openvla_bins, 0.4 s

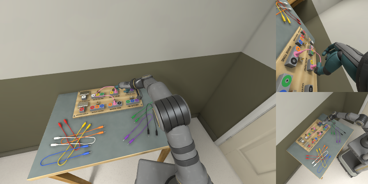R -110 -8 740, -33 38 86, -92 -34 -21, 16, tips 14 19 91, 14 60 92, 6 36 62. Base. Camera 654, 0 -70 -71

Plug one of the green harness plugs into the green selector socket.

180 152 90 1 132 154 53 128 128 128 128 128 128 128 128 128 128 128 128
